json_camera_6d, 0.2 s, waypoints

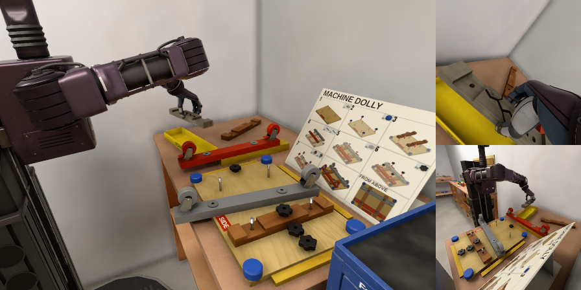R -115 -122 996, 3 90 44, 78 -30 55, 37, tips 13 15 104, 18 65 105, 4 65 106, -10 65 102, -23 61 92. Base. Camera 435, -7 -91 -41
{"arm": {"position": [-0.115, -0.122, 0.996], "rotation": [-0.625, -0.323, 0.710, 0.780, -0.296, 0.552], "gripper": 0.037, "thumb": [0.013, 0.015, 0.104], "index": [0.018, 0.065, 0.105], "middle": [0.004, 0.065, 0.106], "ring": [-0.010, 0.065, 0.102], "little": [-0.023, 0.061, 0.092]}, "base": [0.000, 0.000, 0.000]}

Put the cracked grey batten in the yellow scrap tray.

{"arm": {"position": [-0.126, -0.128, 1.012], "rotation": [-0.574, -0.346, 0.742, 0.818, -0.282, 0.501], "gripper": 0.022, "thumb": [0.014, 0.037, 0.099], "index": [0.017, 0.052, 0.103], "middle": [0.003, 0.057, 0.104], "ring": [-0.011, 0.062, 0.102], "little": [-0.023, 0.060, 0.092]}, "base": [0.000, 0.000, 0.000]}
